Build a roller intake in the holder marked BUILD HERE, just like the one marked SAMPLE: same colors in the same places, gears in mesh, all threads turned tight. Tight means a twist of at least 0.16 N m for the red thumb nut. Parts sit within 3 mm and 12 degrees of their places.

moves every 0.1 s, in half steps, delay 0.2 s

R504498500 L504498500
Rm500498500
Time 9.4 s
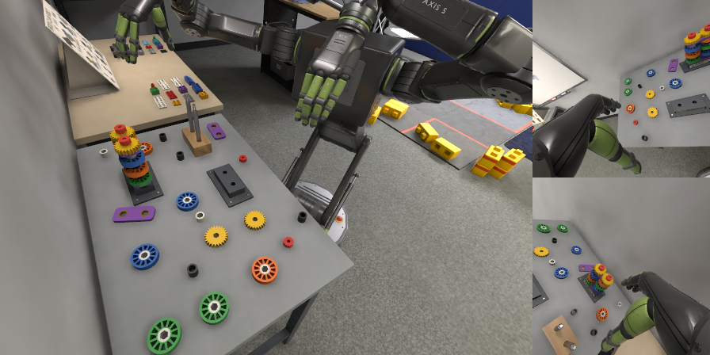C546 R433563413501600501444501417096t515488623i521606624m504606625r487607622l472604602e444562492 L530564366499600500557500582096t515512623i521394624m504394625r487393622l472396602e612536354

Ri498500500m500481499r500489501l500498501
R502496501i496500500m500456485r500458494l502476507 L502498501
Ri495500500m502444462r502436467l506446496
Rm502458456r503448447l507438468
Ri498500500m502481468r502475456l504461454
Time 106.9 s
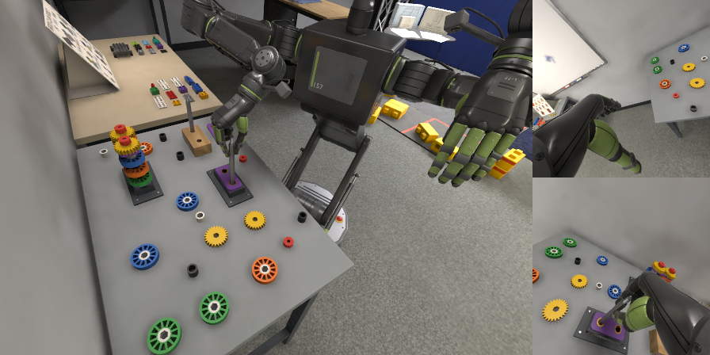C546 R485604371501598482412493454001t515533624i517555626m506544565r490541558l479538554e457549449 L581564331499600500557501582096t515512623i521394624m504394625r487393622l472396602e659558361

hold
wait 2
R500498504
R501496503
R501494503
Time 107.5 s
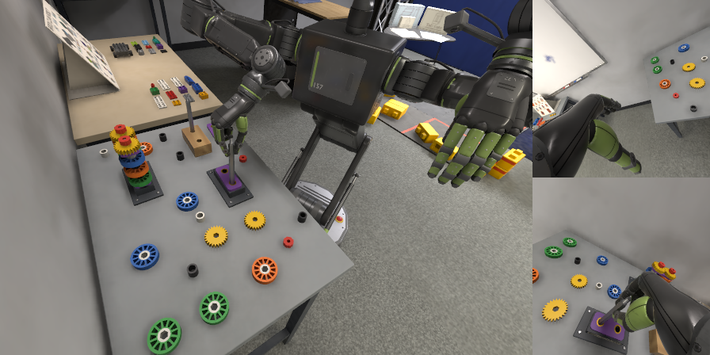C546 R485604371501599483412493454001t515533624i517555626m506544565r490541558l479538554e457549449 L581564331499600500557501582096t515512623i521394624m504394625r487393622l472396602e659558361

R500492504500502500500
R500494507
hold
hold
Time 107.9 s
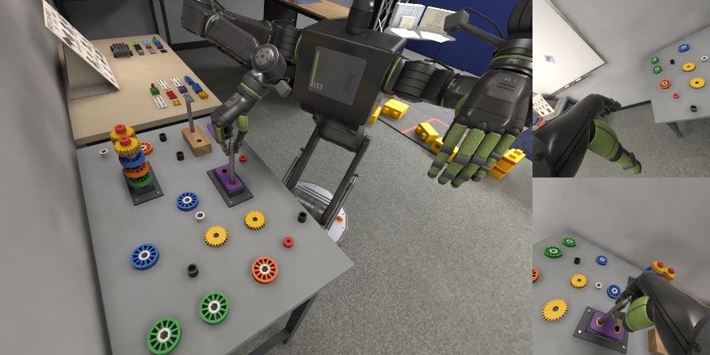C546 R485603371501599483411493454001t515533624i517555626m506544565r490541558l479538554e457548449 L581564330499600500557501582096t515512623i521394624m504394625r487393622l472396602e659558361

R498498503
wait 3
R499500502499500497500
R499504502
R498506503
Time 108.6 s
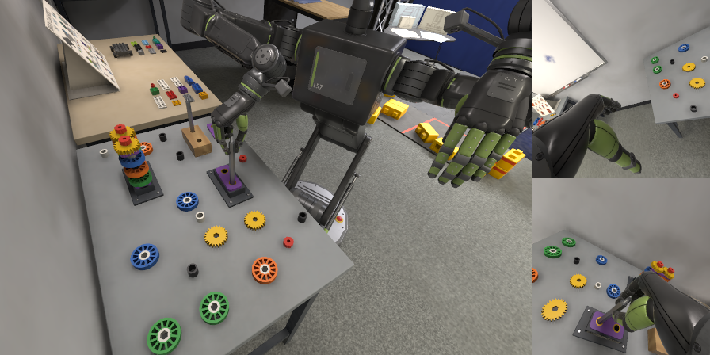C546 R485603371501599483411493454001t515533624i517555626m506544565r490541558l479538554e457548450 L581564331499600500557501582096t515512623i521394624m504394625r487393622l472396602e659558361

R499508502
R502512501
R500498504
hold
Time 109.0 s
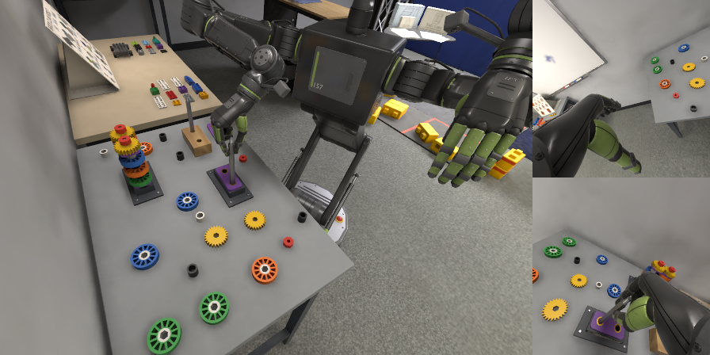C546 R485604371502598482411494455001t515533624i517555625m506544565r490541558l479538554e456549450 L581564331499600500557501582096t515512623i521394624m504394625r487393622l472396602e659558361

hold
hold
hold
hold
